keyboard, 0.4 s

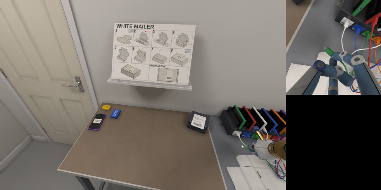R 553 609 366, 12 82 56, 97 1 -24, 12, tips 0 28 99, 6 4 144, -7 4 144. Base. Camera 719, 0 60 80, 100 0 0

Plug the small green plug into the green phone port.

> d3 r5 w16 i10 e11 l8 x12
